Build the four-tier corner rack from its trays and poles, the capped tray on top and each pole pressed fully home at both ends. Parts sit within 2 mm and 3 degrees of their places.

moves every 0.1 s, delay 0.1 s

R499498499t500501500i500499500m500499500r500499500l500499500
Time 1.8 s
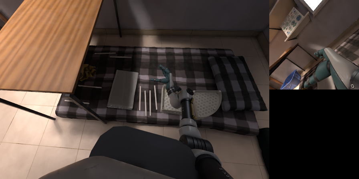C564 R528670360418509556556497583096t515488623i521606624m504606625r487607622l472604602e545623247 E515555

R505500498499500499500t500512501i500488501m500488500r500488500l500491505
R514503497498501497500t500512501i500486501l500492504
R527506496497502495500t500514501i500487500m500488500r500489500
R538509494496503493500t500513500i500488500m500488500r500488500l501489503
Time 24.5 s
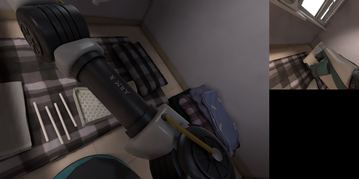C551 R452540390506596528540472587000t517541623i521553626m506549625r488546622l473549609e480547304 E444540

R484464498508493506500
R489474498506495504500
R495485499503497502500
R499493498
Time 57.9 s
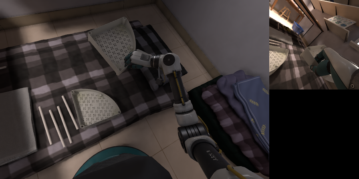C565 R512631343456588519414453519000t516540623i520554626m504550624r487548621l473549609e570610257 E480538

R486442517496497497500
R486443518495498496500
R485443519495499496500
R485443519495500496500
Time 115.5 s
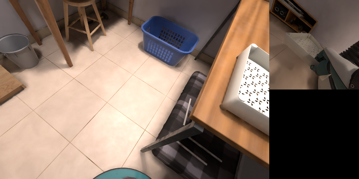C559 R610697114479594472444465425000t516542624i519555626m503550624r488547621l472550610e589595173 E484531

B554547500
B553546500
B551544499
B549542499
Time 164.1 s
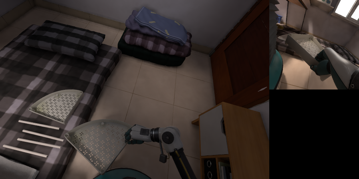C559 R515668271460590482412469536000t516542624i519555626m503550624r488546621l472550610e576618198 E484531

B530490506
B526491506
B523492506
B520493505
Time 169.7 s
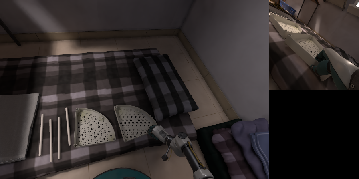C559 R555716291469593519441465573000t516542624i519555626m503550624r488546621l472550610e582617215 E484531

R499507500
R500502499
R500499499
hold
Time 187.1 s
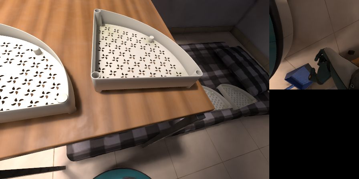C559 R589714112436548440548586517014t517526607i517568607m506544575r490540566l478539559e576605171 E484531

B499578500
B500578500
B500577500
B500578500
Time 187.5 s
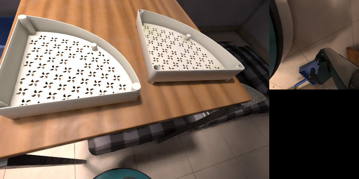C559 R589714112436548440548586517014t517526607i517568607m506544575r490540566l478539559e575605172 E484531

B499577500
B499576500
B500575499
B500573500
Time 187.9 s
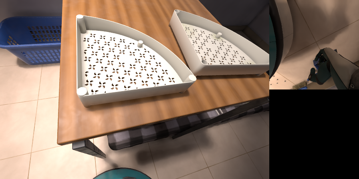C559 R589714112436548440548586518014t517526607i517568607m506544575r490540566l478539559e576605172 E484531

B500571500
B499569500
B499567500
B499565500
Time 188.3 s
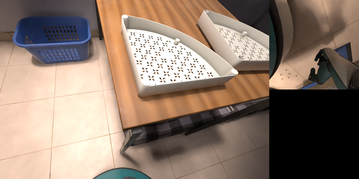C559 R589714112436548440548586517014t517526607i517568607m506544575r490540566l478539559e577605172 E484531

B500562500
B500558500
B500555500
B500552500
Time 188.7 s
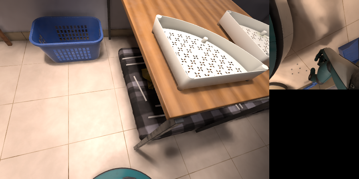C559 R589714112436548440548586517014t517526607i517568607m506544575r490540566l478539559e577605172 E484531

B500549500
B500545500
B499541500
B499537500
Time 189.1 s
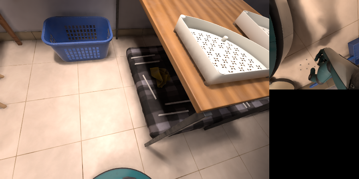C559 R589714112436548440548586517014t517526607i517568607m506544575r490540566l478539559e578605172 E484531

B500533500
B500529500
B500525500
B500520500
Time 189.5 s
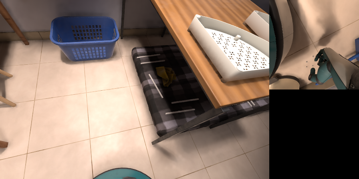C559 R589714112436548440548586517014t517526607i517568607m506544575r490540566l478539559e579605172 E484531

B500516500
B500511500
B500507500
hold
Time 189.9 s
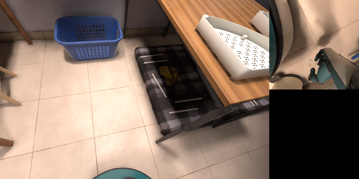C559 R589714112436548440548586517014t517526607i517568607m506544575r490540566l478539559e580605173 E484531

B502501499
B506501498
B511502497
B515503497
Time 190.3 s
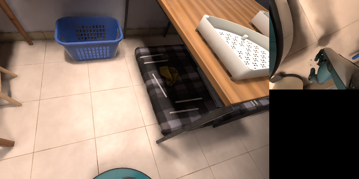C559 R589714112436548440548586518014t517526607i517568607m506544575r490540566l478539559e579605173 E484531

B519504496
B523505495
B527506494
B531506493
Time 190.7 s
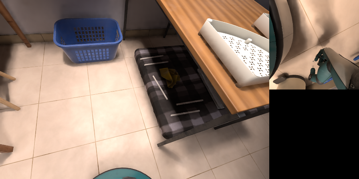C559 R589714112436548440548586518014t517526607i517568607m506544575r490540566l478539559e579605174 E484531

B534507492
B537508492
B541509491
B544509490
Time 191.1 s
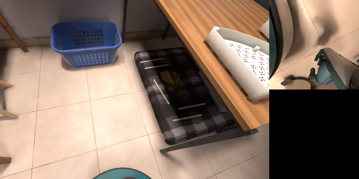C559 R589714112436548440548586518014t517526607i517568607m506544575r490540566l478539559e579605174 E484531

B547509489
B549510489
B552511488
B555511488
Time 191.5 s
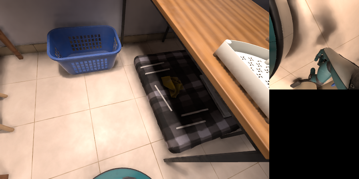C559 R589714112436548440548586518014t517526607i517568607m506544575r490540566l478539559e578605175 E484531

B557511487
B559512487
B561513486
B562513486
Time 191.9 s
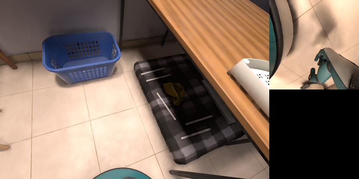C559 R589714111436548440548586517014t517526607i517568607m506544575r490540566l478539559e578605175 E484531

B564513485
B564513486
B565513486
B565513485
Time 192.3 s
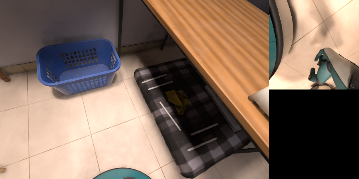C559 R589714112436548440548586517014t517526607i517568607m506544575r490540566l478539559e578605175 E484531

B566513485
B566513485
B566513485
B565513485
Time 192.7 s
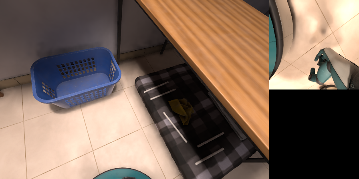C559 R589714112436548440548586517014t517526607i517568607m506544575r490540566l478539559e578605175 E484531

B565513486
B563513486
B562513486
B560513486
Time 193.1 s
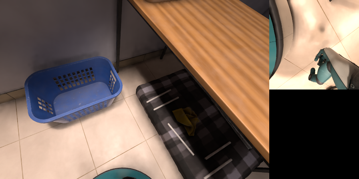C559 R589714112436548440548586517014t517526607i517568607m506544575r490540566l478539559e578605175 E484531

B558512487
B556511487
B554511488
B552511488
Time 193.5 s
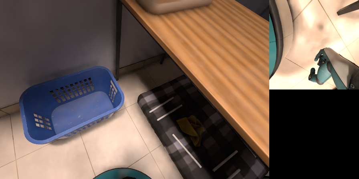C559 R589714112436548440548586517014t517526607i517568607m506544575r490540566l478539559e578605175 E484531

B548510489
B545509490
B543509491
B540508491
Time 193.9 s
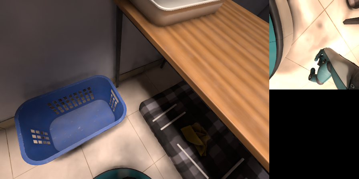C559 R589714112436548440548586517014t517526607i517568607m506544575r490540566l478539559e579605174 E484531

B536507492
B533507492
B529506493
B525505494
